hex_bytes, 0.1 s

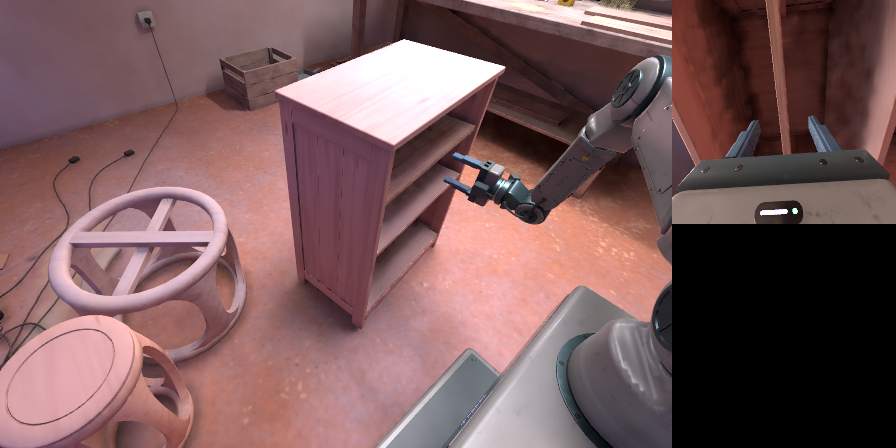R 339 526 736, -75 -1 67, -1 100 1, 70. Camera 1135, 2 72 70, 100 -2 0

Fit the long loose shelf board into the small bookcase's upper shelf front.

7FD8027298008008005E3
